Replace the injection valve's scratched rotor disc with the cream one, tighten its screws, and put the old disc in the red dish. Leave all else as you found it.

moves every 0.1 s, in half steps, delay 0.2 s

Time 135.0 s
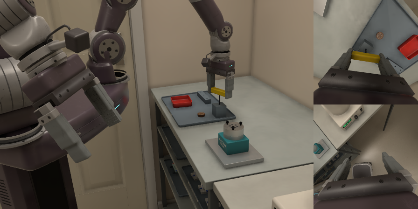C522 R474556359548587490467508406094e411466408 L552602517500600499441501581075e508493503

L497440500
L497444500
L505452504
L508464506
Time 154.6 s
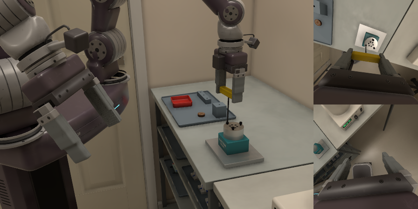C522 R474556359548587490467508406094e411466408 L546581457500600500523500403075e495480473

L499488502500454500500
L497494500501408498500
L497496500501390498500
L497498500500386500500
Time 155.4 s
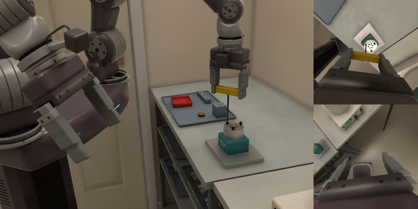C522 R474556359548587490467508406094e411466408 L546579457500600500582500443075e494479473

L498498499501386498500
L498498499501386498500
L500498500502386501500
L500498500502386501500
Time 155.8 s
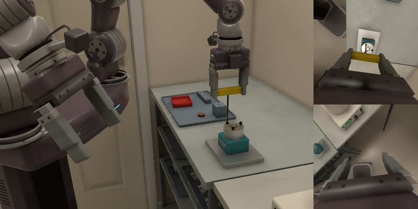C522 R474556359548587490467508406094e411466408 L546579456500600500596500529075e494479473

L500498500500386500500
L498498499501384498500
L497498500501384498500
L500498500500386500500
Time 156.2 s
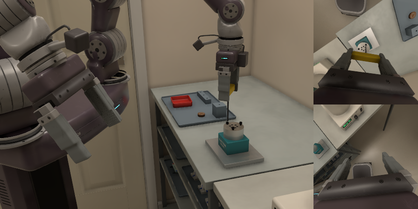C522 R474556359548587490467508406094e411466408 L546579456500600500539500592075e494479473

L500498500500386500500
L500500500500386500500
L500498500500386500500
L499498502503384500500
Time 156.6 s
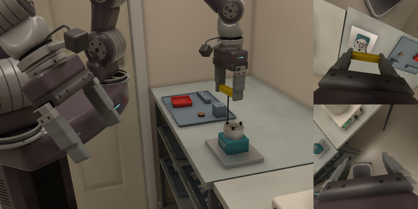C522 R474556359548587490467508406094e411466408 L546579456500600500453500588075e494479473

L499498502503384500500
L499498502500386500500
L499498502500386500500
L499500502503392500500
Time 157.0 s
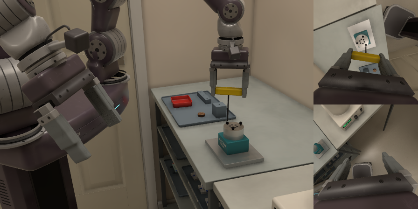C522 R474556359548587490467508406094e411466408 L546579456500600500402500518075e494479473

L500502500501434498500
L500506500
L499508502500498500500
L497508500
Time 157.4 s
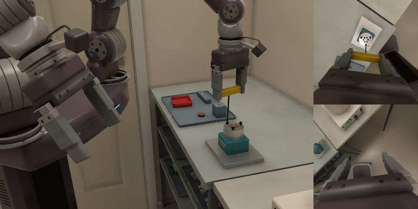C522 R474556359548587490467508406094e411466408 L546579456500600500414500449075e495479473

hold
hold
hold
L496484505
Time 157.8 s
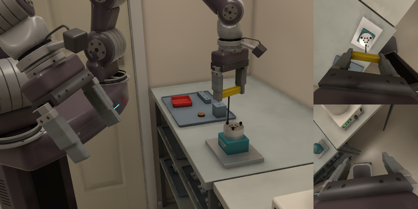C522 R474556359548587490467508406094e411466408 L546580456501600500415501448075e495479473

L493466513
L489472532500508500500
L482494549500514500500
L484502543500512500500
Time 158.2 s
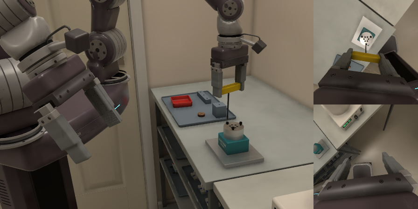C522 R474556359548587490467508406094e411466408 L546576457500600500415500448075e493478474

L489502529502508501500
L495502514
hold
hold
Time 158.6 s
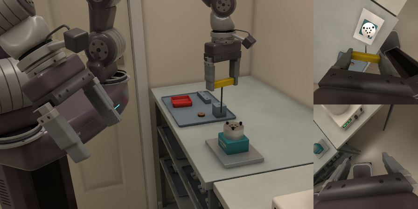C522 R474556359548587490467508406094e411466408 L543576466500600500410500455075e490476478

hold
L506500482500494500500
L512504462500488500500
L514504453498488499500
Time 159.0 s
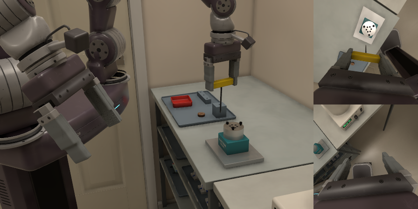C522 R474556359548587490467508406094e411466408 L543576466500600500410500456075e490476478

L513504458498490499500
L509508474
L500510493
hold
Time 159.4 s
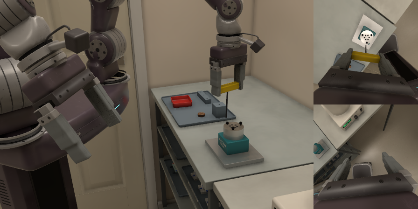C522 R474556359548587490467508406094e411466408 L546577459500600500414500449075e493478474

L499500502
hold
L500498500500498500500
hold
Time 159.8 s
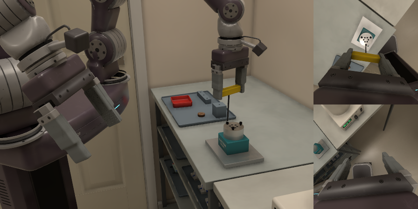C522 R474556359548587490467508406094e411466408 L546579456500600500415500448075e494479473

hold
L497500500
L497502500
L497504500
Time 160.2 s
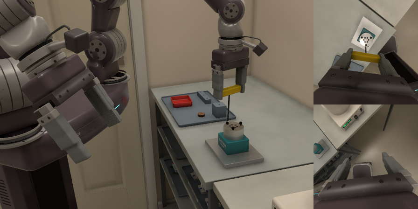C522 R474556359548587490467508406094e411466408 L547579456500600500415500447075e495479473

L498506499
L500506500
L500504500
L499502502
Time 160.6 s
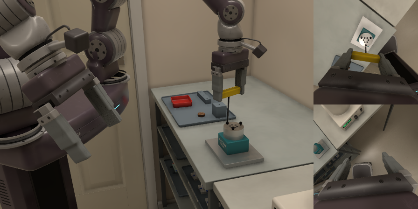C522 R474556359548587490467508406094e411466408 L546580456500600500415500447075e495480473

hold
hold
L500502500500550500500
L498502499500600500500
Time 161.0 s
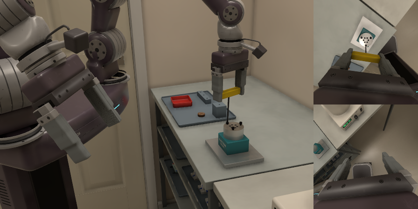C522 R474556359548587490467508406094e411466408 L546581456500600500415500447075e495480473

L498502499498614499500
L497502500498616499500
L497502500497616500500
L497502500499616502500
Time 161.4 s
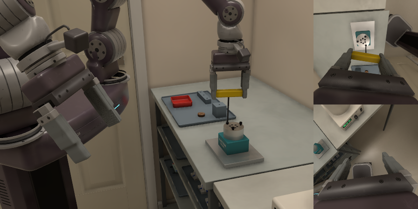C522 R474556359548587490467508406094e411466408 L546581456500600500401500514075e495480473

L497502500500616500500
L497502500500616500500
L497502500499616502500
L499502502499616502500
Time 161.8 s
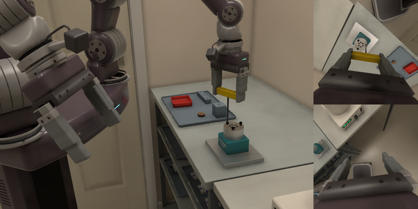C522 R474556359548587490467508406094e411466408 L546581456500600500449500586075e495480473

L498502503498616499500
L498502503498616499500
L499502502500616500500
L499502502500618500500
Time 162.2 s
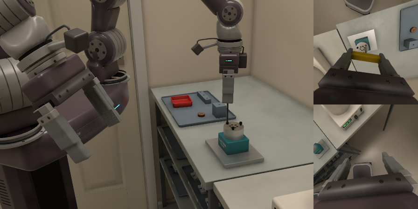C522 R474556359548587490467508406094e411466408 L546581456500600499534501594075e495480473

L499502502500616500500
L499502502500616500500
L499502502500616500500
L499502502498616499500
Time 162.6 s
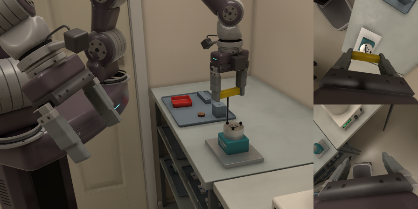C522 R474556359548587490467508406094e411466408 L546581457500600500595500533075e495480473

L500502503498616499500
L500502503500616500500
L500502500500616500500
L500502500498616499500
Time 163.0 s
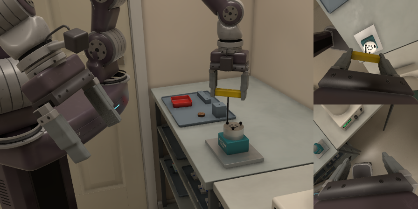C522 R474556359548587490467508406094e411466408 L546581457500600499585500447075e495480473

L500502500498616499500
L500500500498608499500
L500494500498568499500
L499488502500514500500
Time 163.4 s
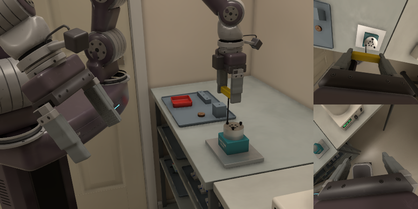C522 R474556359548587490467508406094e411466408 L546581457500600500523500403075e495480473

L499488502501454498500
L499494502501408498500
L497496500500390500500
L497498500502386501500
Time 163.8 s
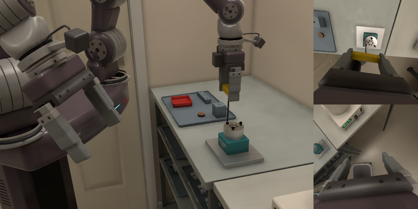C522 R474556359548587490467508406094e411466408 L546579457500600500520500402075e495479473

L497498500502386501500
L497498500503386500500
L497498500503384500500
L498500499500384500500
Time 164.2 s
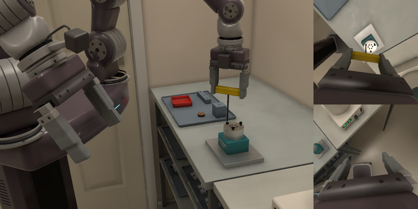C522 R474556359548587490467508406094e411466408 L546579457500600500582500443075e494479473

L498500499500386500500
L497498500502386501500
L498498499502384501500
L498498499501386498500
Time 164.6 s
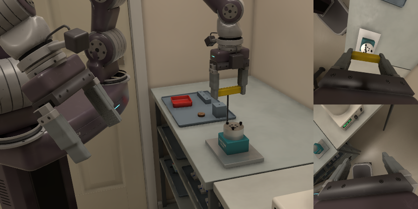C522 R474556359548587490467508406094e411466408 L546579457500600500592500539075e494479473

L498498499501386498500
L500498500500386500500
L500498500500386500500
L500498500502384501500
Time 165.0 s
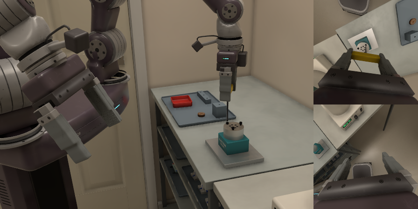C522 R474556359548587490467508406094e411466408 L546579456500600500539500592075e494479473

L500498500502384501500
L500498500501386498500
L500498500501386498500
L500498500500386500500
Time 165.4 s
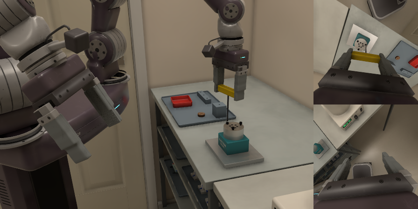C522 R474556359548587490467508406094e411466408 L546579456500600500443500582075e495479473

L500500500500386500500
L499500502503384500500
L499498502503384500500
L500498500501394498500
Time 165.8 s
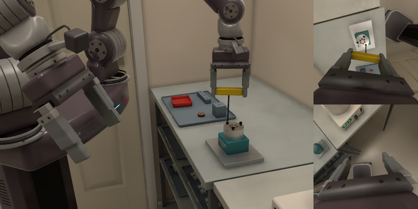C522 R474556359548587490467508406094e411466408 L546579456500600500400500508075e495479473

L499502502500436500500
L499506502500478500500
L500508500
L497506500
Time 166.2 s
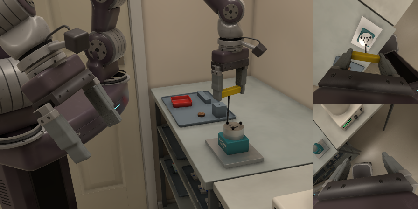C522 R474556359548587490467508406094e411466408 L546579456500600500414500449075e495479473

L499504502
L500502500
hold
hold
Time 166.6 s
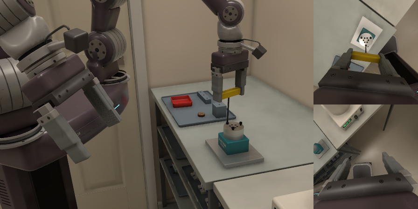C522 R474556359548587490467508406094e411466408 L546581456500600500415500448075e495480473

L500502500498548499500
L498502499498594499500
L498502499498610499500
L498502499497612500500
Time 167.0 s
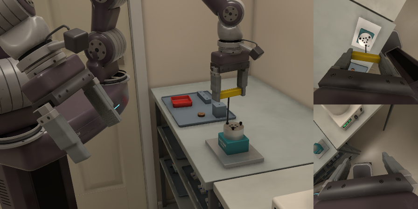C522 R474556359548587490467508406094e411466408 L546581456500600500404500470075e495480473

L500502500499612502500
L497502500500612500500
L497502500498612499500
L497502500497612500500
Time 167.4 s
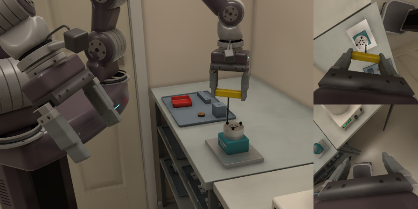C522 R474556359548587490467508406094e411466408 L546581456500600500415500552075e495480473

L499502502499612502500
L497502500500612500500
L497502500500612500500
L499502502500612500500
